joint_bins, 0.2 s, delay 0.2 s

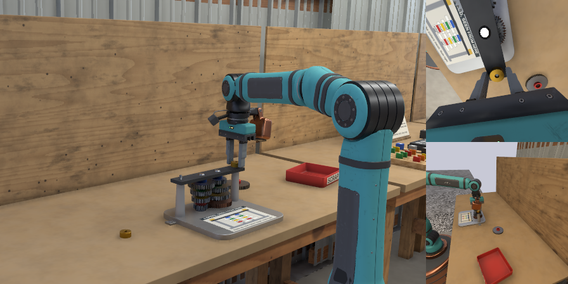R joints 21 -4 100 0 84 73, 578 -202 138, 0 0 -100, 100 -7 0, 38. Camera -459 1051 525, 66 -73 -20, -74 -67 3

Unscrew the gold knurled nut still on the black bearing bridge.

128 128 128 128 128 120 0
